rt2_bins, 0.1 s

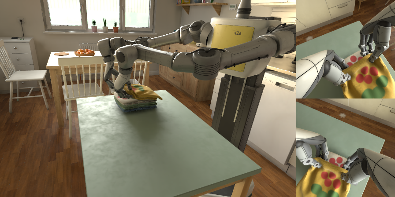R 568 -342 109, -60 44 -66, 71 -7 -70, 5, tips 17 41 134, 24 62 135, 7 62 135, -11 58 132. L 577 -244 101, -66 -12 -74, -75 23 62, 3, tips 17 -41 134, 26 -60 136, 6 -61 135, -12 -54 132. Camera 1066 560 489, -56 -72 -41, -80 59 5

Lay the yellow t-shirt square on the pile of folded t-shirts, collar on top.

0 130 129 127 128 128 128 255 128 128 128 128 128 128 128 128 128 128 128 128 130 128 127 128 128 128 255 128 128 128 128 128 128 128 128 128 128 128 128
